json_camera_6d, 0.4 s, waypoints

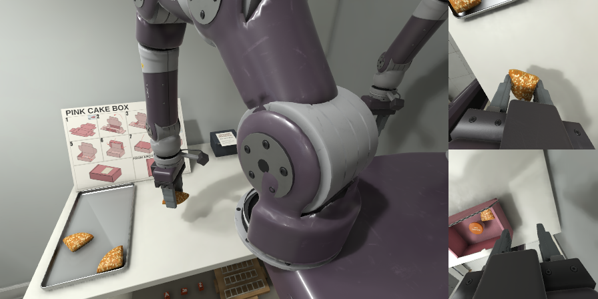R 480 -57 747, 0 85 53, 100 -4 6, 50. L -141 135 631, 0 85 53, 17 -52 84, 42. Base. Camera 1418, -1 -85 -53
{"right": {"position": [0.480, -0.057, 0.747], "rotation": [-0.071, -0.524, 0.849, 0.997, -0.041, 0.058], "gripper": 0.050}, "left": {"position": [-0.141, 0.135, 0.631], "rotation": [-0.985, -0.091, 0.146, 0.172, -0.520, 0.836], "gripper": 0.042}, "base": [0.000, 0.000, 0.000]}

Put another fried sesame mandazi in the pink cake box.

{"right": {"position": [0.481, -0.056, 0.747], "rotation": [-0.071, -0.524, 0.849, 0.997, -0.041, 0.058], "gripper": 0.050}, "left": {"position": [-0.019, 0.118, 0.652], "rotation": [-0.897, -0.226, 0.381, 0.443, -0.475, 0.760], "gripper": 0.042}, "base": [0.000, 0.000, 0.000]}
